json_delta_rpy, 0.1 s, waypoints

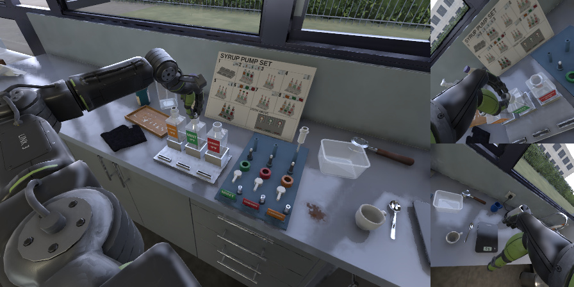R 585 -108 372, 0 0 -100, 100 0 0, 96, tips 15 -12 123, 21 106 124, 4 106 125, -13 107 122, -28 104 102. L 432 564 187, 2 1 -100, -94 -35 -2, 12, tips 14 -32 124, 24 -59 125, 5 -59 125, -10 -43 56, -22 -42 51. Base. Head 48 41. Camera 79 65 578, 50 56 -66, 74 -67 0

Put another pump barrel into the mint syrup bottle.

{"right": {"position": {"x": 0.0, "y": -0.3, "z": 0.1}, "rotation": {"roll": 0.0, "pitch": -0.1, "yaw": 0.0}}, "left": {"position": {"x": 0.0, "y": 0.1, "z": 0.3}, "rotation": {"roll": -0.2, "pitch": 0.8, "yaw": 0.1}, "grip": 0.00, "thumb": {"thumb_x": 0.0, "thumb_y": -1.5, "thumb_z": -0.5}, "index": {"index_x": 0.0, "index_y": 0.5, "index_z": -0.5}, "middle": {"middle_x": 0.0, "middle_y": 0.4, "middle_z": -0.4}, "ring": {"ring_x": -0.1, "ring_y": -0.2, "ring_z": -0.4}, "little": {"little_x": 0.7, "little_y": 0.9, "little_z": 0.7}}, "base": {"forward": -0.3, "left": -0.2, "turn_left": -0.1}, "head": {"pan": -0.9, "tilt": 0.1}}
